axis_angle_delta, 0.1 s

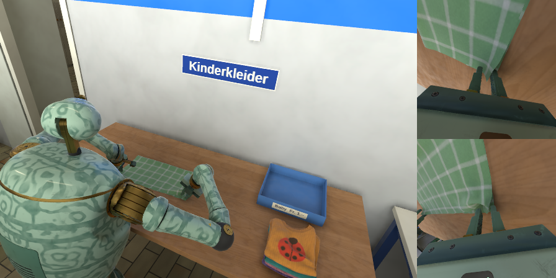R 463 -215 828, 7 46 -88, -2 -88 -47, 20. L 450 187 825, 30 30 -91, -95 -3 -32, 20. Base. Camera -302 -625 1665, 80 32 -51, 41 -91 6

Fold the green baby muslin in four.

right position: -0.1 -0.8 0.0
left position: -0.7 0.0 0.0
base: 0.0 0.0 0.0
